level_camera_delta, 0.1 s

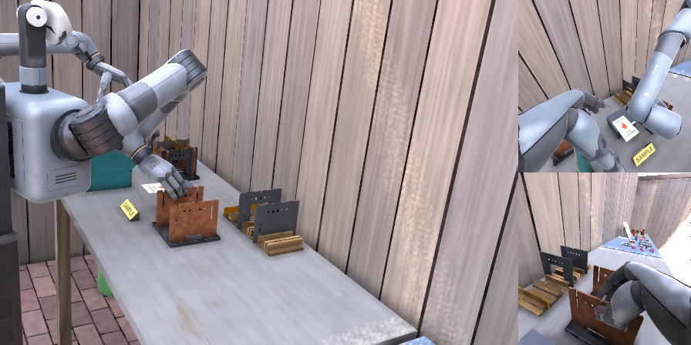R -182 631 1577, 53 82 20, 56 -15 -82, 15, tips 17 31 123, 25 63 125, 6 62 124, -14 63 121. L -413 420 1758, 18 89 -43, -95 4 -31, 96, tips 17 13 122, 29 -106 123, 6 -107 125, -18 -107 121. Camera 751, 3 33 94, 100 -10 0

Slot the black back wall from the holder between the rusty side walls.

R501473498499500501499t500500500i500500500m500500500r500499500 L500500500
